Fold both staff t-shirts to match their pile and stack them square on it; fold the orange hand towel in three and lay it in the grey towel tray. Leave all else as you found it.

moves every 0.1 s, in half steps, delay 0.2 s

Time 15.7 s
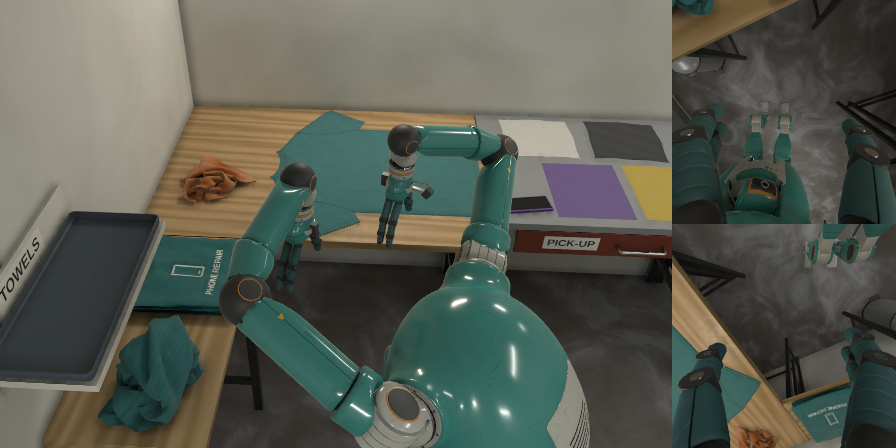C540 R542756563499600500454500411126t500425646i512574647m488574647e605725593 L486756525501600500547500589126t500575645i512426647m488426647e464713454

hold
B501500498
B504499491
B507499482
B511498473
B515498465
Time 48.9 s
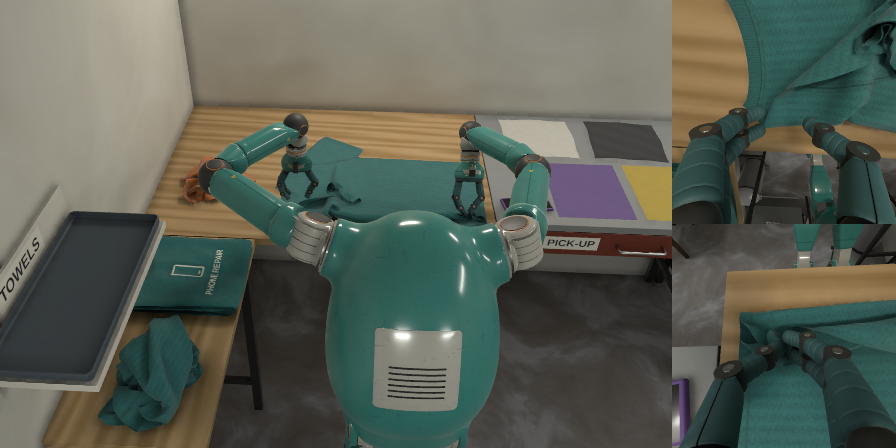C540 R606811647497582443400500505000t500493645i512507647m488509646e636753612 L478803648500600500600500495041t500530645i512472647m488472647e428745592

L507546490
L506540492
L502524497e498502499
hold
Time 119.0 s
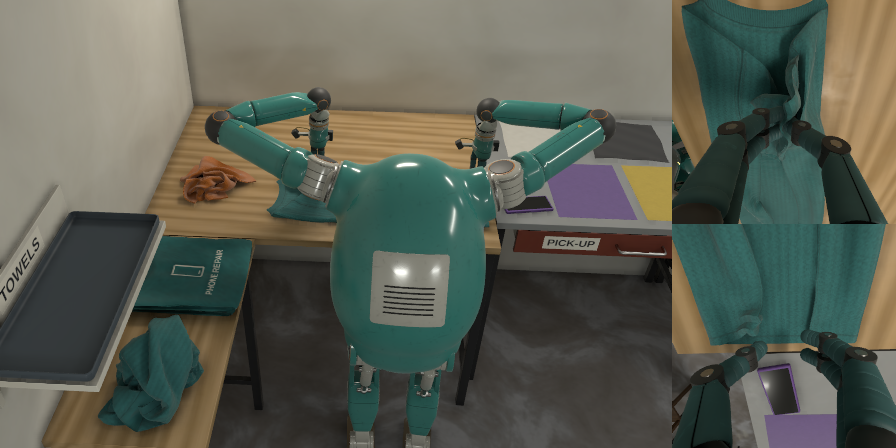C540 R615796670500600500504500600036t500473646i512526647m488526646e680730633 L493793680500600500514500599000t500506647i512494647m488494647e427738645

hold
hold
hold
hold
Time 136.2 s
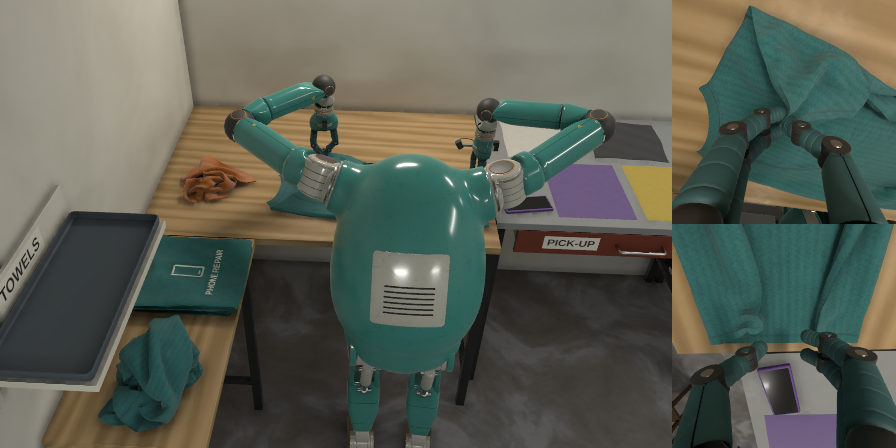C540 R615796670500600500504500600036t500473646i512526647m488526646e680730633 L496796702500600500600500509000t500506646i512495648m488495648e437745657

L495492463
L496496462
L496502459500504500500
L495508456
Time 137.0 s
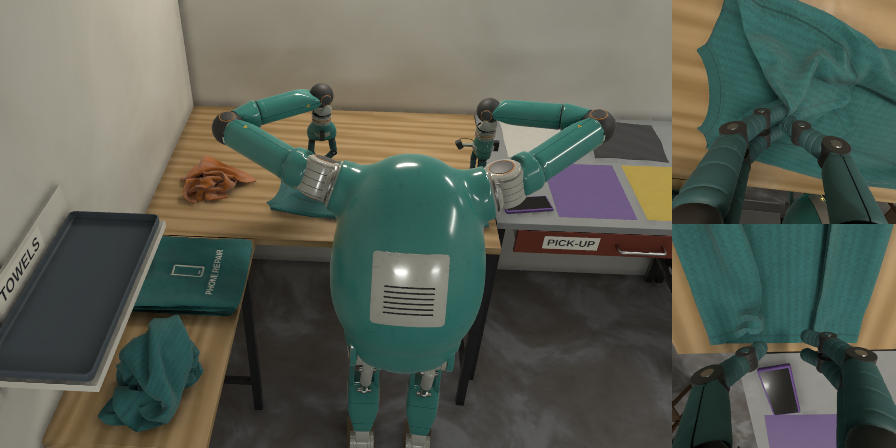C540 R615796670500600500504500600036t500473646i512526647m488526646e680730633 L494796683500600500600500504000t500506646i512495648m488495648e429741648

L496520462500506500500
L496520466500504500500
L498524470500504500500
L498524474500506500500
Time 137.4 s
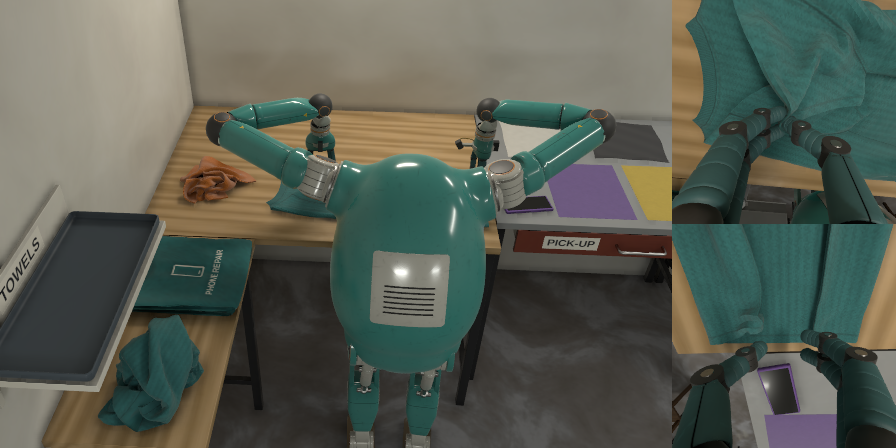C540 R615796670500600500504500600036t500473646i512526647m488526646e680730633 L494800676500600500600500500000t500506646i512495648m488495648e426740644

L497526476498506499500
L498526477498504499500
L499526480500504500500
L498522484
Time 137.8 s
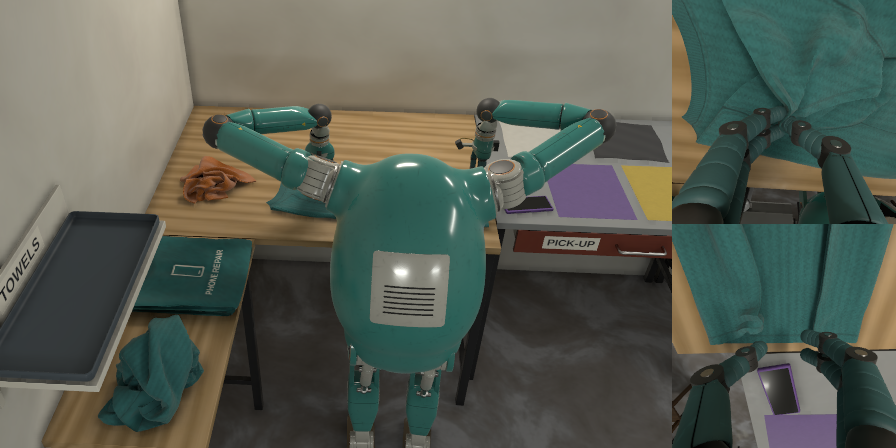C540 R615796670500600500504500600036t500473646i512526647m488526646e680730633 L493806670500600500600500496000t500506646i512495648m488495648e425741641

L498512492500502500500
hold
L500500500
hold
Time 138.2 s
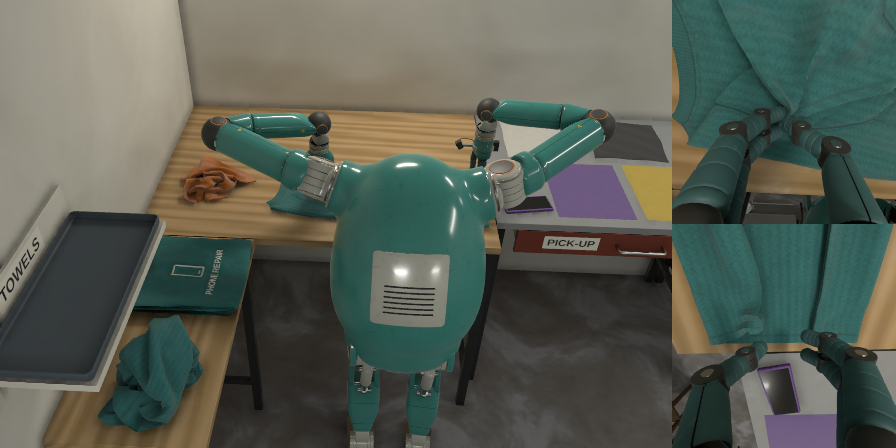C540 R615796670500600500504500600036t500473646i512526647m488526646e680730633 L493809669500600500600500495000t500506646i512495648m488495648e424741640

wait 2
Lt500478486i500518490m500518490
L500502500t500496494i500502496m500502496
L498504499t500515499i500485499m500485499
L499504497t500521500i500482500m500479500
L499504497t500523501i500477500m500477500
Lt500512500i500487500m500488500
L500504500t500504500i500494500
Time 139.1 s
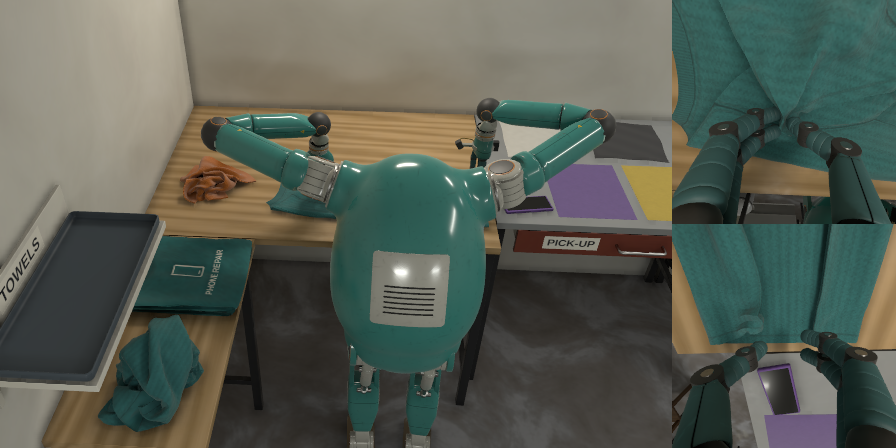C540 R615796670500600500504500600036t500473646i512526647m488526646e680730633 L493809669500600500600500495021t500520645i512482647m488481647e424741640

L500504500t500499500
Li500501500m500501500
L498502499i500501500
hold
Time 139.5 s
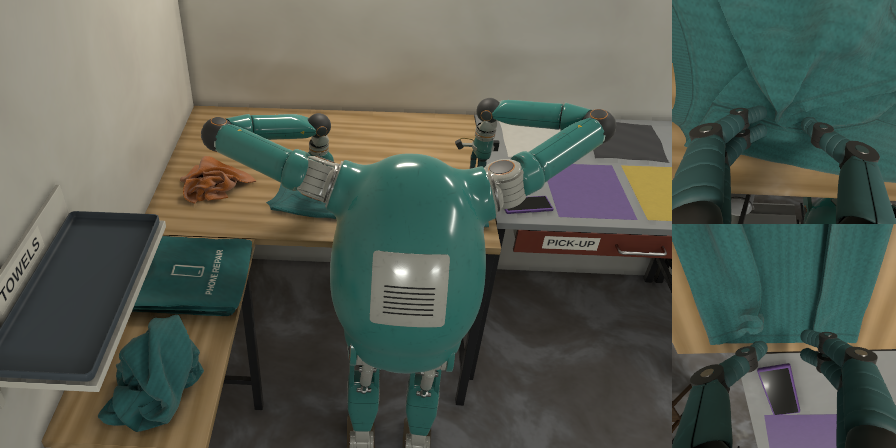C540 R615796670500600500504500600036t500473646i512526647m488526646e680730633 L493810668500600500600500495037t500527645i512473646m488473646e424742640

hold
hold
R487496501498494499500t500498500i500502500m500502500 L503476502t500502500i500498500m500498500
R473492501498486499500 L506452506
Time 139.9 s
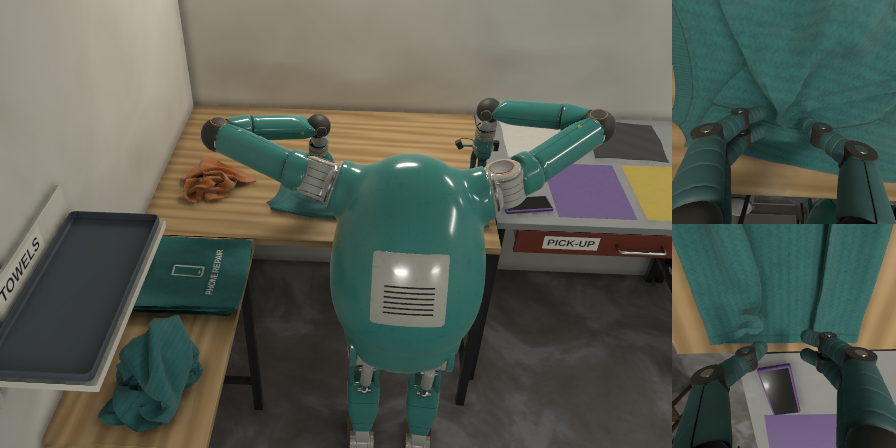C540 R615796670500600500504500600036t500473646i512526647m488526646e680730633 L493810668500600500600500495036t500527645i512474646m488474646e424742640

R463488502500482500500 L506442509
R459490504502480501500 L507448512
R456492505500478500500 L511464517
R452492504500478500500 L513482523
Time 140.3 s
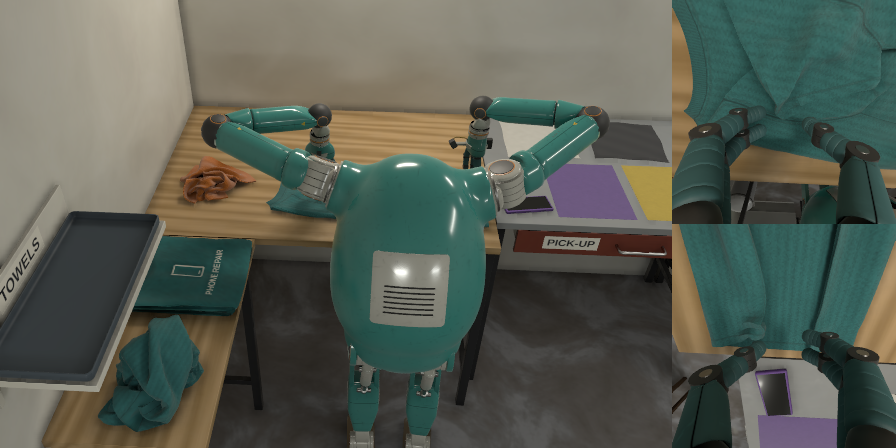C540 R608794670500600500492500600040t500471646i512528647m488528647e676730639 L494800670500600500600500495039t500529645i512472646m488472646e425739641

R446494505500476500500 L514492533
R441494506500474500500e458498546 L517494543
R437494509499472502500e450492546 L522496553
R432494508499472502500 L526496563
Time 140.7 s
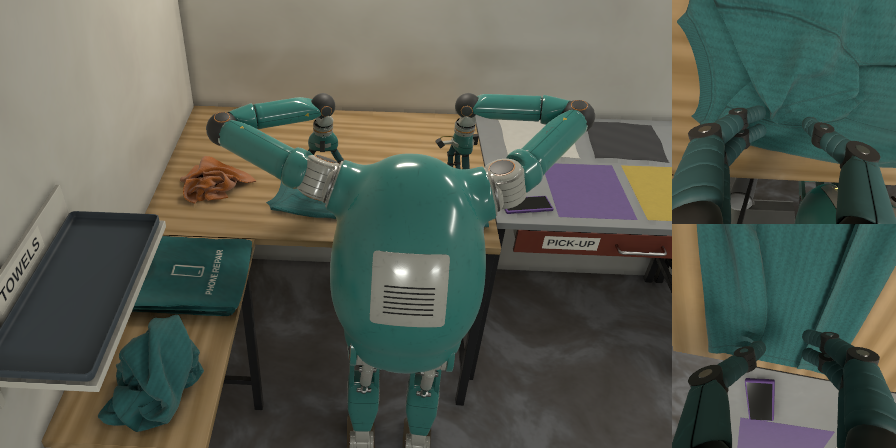C540 R595793671501600500472501596040t500471646i512528647m488528647e668731648 L498797678500600500600500495040t500529645i512472646m488472646e428741647

R430496509502472501500 L529498569
R428498508502470501500 L531498573e544514550
R425498508500470500500 L531498576
R422496509500470500500 L531498573
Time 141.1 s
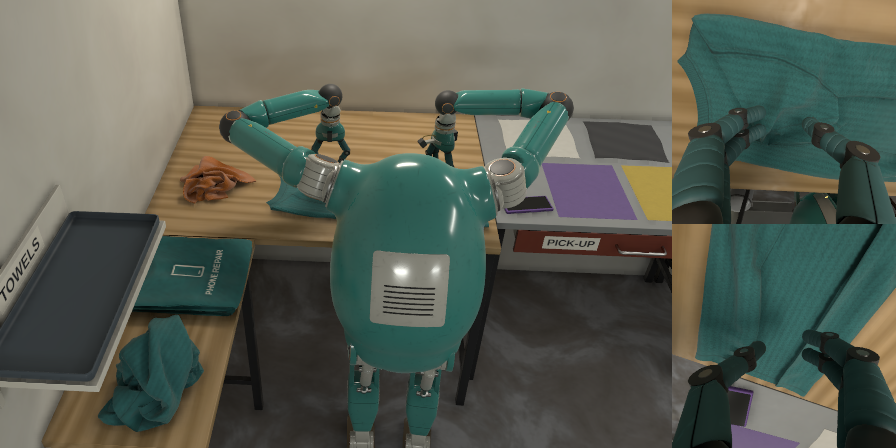C540 R579792673500600500452501588040t500471646i512528647m488528647e655730659 L504796693500600499600500495040t500529645i512472646m488472646e437745658

R421496508501468503500 L531498566
R422500506501468503500 L528500559
R422502506500468500500e422500528 L528498552502504501500
R419502506500468500500e422498523 L525500545502506501500
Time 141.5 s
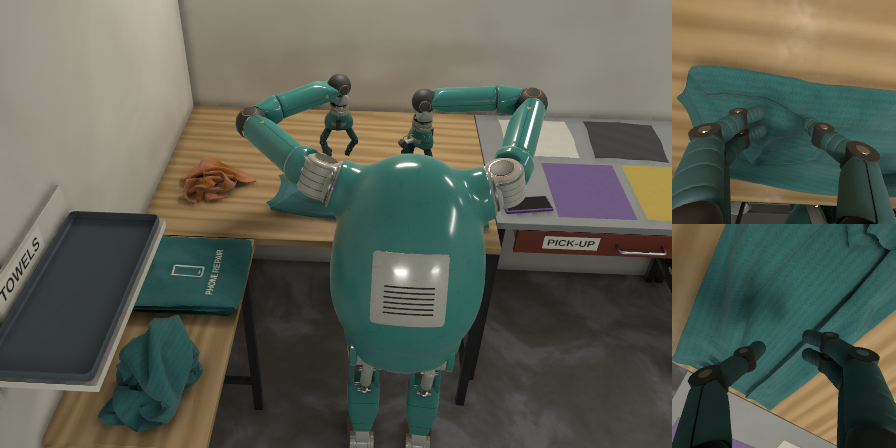C540 R562792674500600499433501574040t500471646i512528647m488528647e639732667 L510796707500600499600500495040t500529645i512472646m488472646e447748667

R420502505502470501500 L524500540502508501500
R421504503502472501500 L523502537500508500500
R423504504501472503500 L523498537501508498500
R425508505501472503500 L523500534501508498500
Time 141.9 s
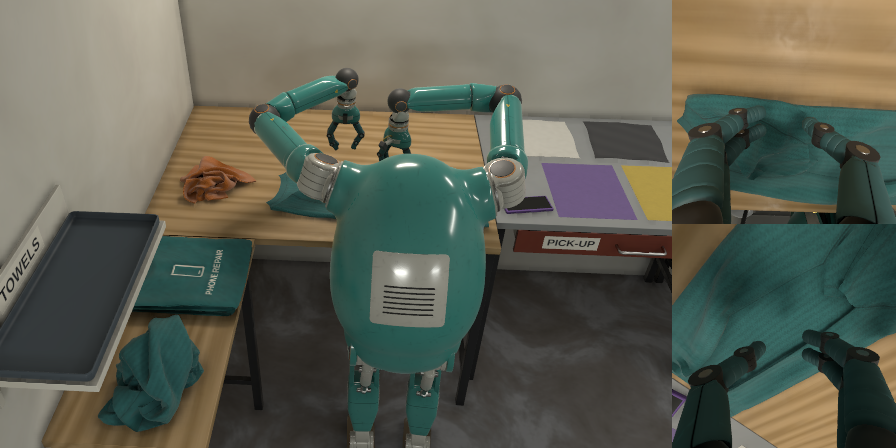C540 R545792675501600500418501557040t500471646i512528647m488528647e622732671 L515796716500600499599500489040t500529645i512472646m488472646e455749672

R426508504502472501500 L522500532503506499500
R428508503500472500500 L520500528502506501500
R431508503500474500500e431506495 L518500524500506500500
R434508502502478501500e433502492 L519502522500506500500
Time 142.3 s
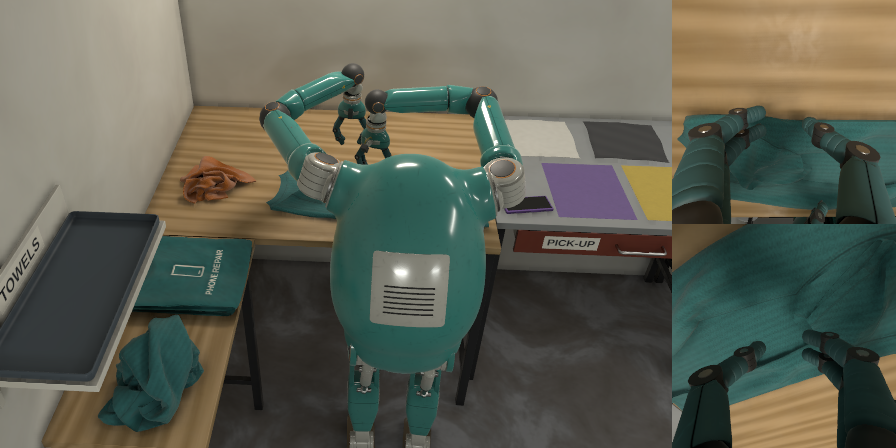C540 R529794676501600499408501539040t500471646i512528647m488528647e606735672 L520796723500600500599500484040t500529645i512472646m488472646e462749676

R438508503501478503500e439504491 L518502519500506500500
R443510503501480503500 L515502517502506501500
R447508501502482501500 L513502513503506499500
R454506501502484501500 L511500509501504498500
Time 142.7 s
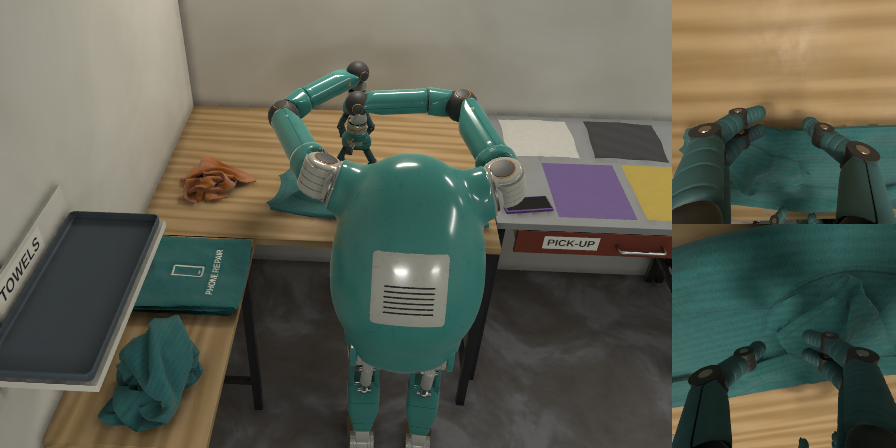C540 R518796676500600499403500525040t500471646i512528647m488528647e592736670 L523796726499600500598501480040t500529645i512472646m488472646e468749678

R471504500500490500500 L506500506
L503500502
hold
hold
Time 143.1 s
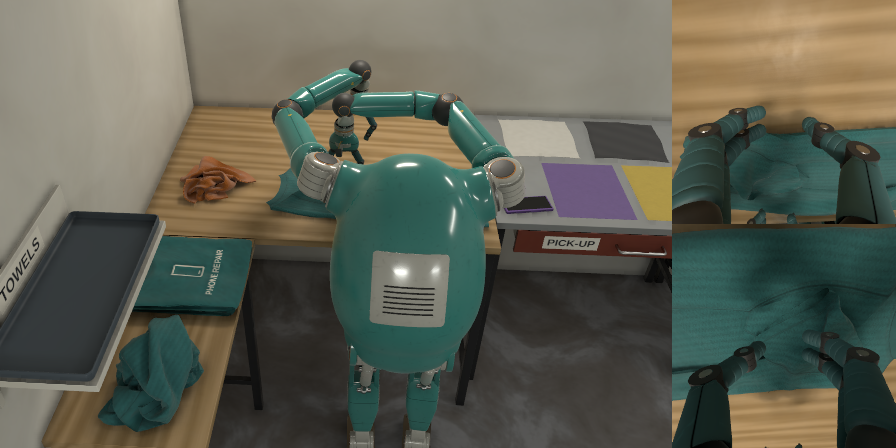C540 R511797676501600499402501518040t500471646i512528647m488528647e585738668 L525796728500600500598500478040t500529645i512472646m488472646e469749678

hold
B498503500
B495509501
B492516502
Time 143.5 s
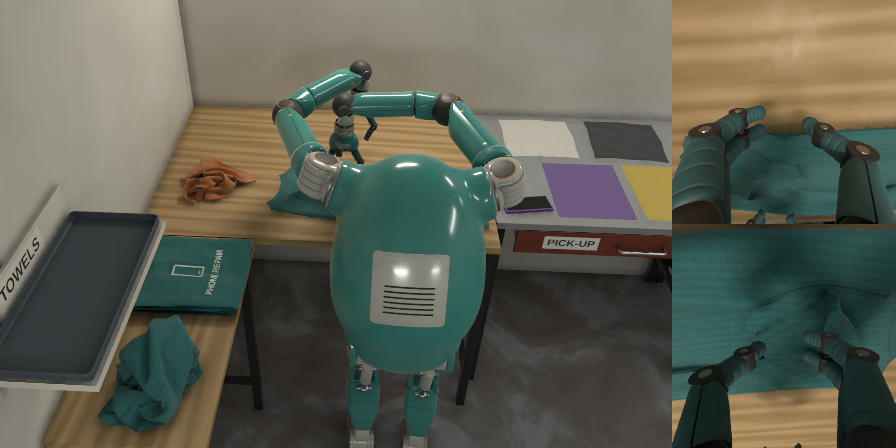C540 R511797676500600499402500518040t500471646i512528647m488528647e585737668 L525796728500600500598500478040t500529645i512472646m488472646e469749678

B490522502
B488527503
B486531503
B484534503
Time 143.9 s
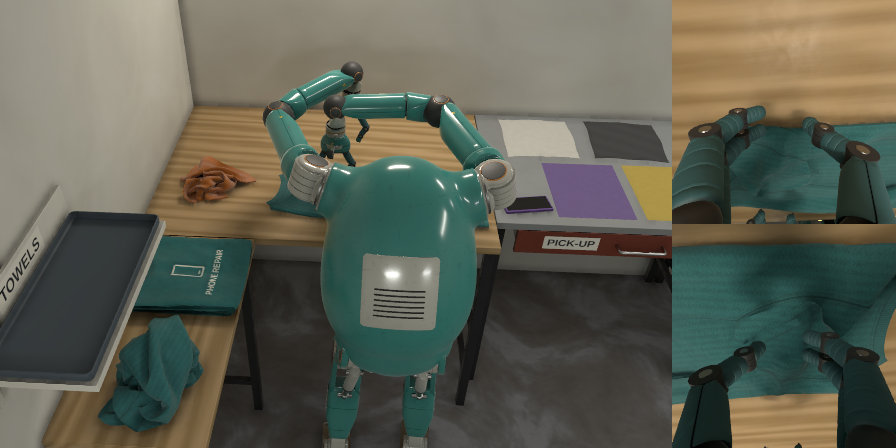C540 R499797672500600499401500517040t500471646i512528647m488528647e576737665 L513796724500600500598500479040t500529645i512472646m488472646e459749674

B483535503
B483535504
B484533504
B486530503
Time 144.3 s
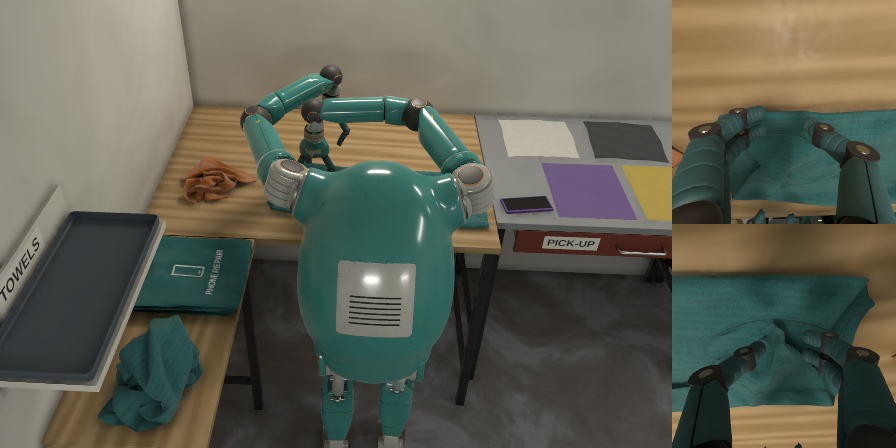C540 R485796666500600499401500516040t500471646i512528647m488528647e559737659 L497796718500600500598500480040t500529645i512472646m488472646e443749667

B488527503
B490522502
B492516502
B495510501
